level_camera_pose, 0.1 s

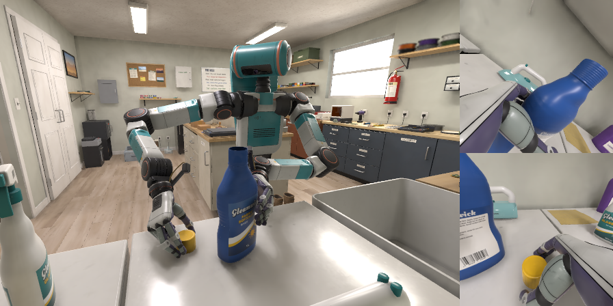R -113 347 480, 57 82 -11, -17 -1 -98, 68, tips 15 6 122, 24 89 123, 6 89 123, -8 31 75, -18 30 67. L 27 244 477, -72 17 -67, -68 0 73, 93, tips 15 8 122, 21 -104 119, 4 -105 123, -13 -103 120, -28 -100 99. Camera 368, 0 24 97, 100 0 0
R472587370557582489483499402068t500500500i500500500m500500500r500500500l500500500 L507561369428517433432500573093t500500500i500500500m500500500r500500500l500500500

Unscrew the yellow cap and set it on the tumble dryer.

R472587370557582490483499402068t501500500r499501502l500500501 Lt500501500i500501500r500499500l500499499
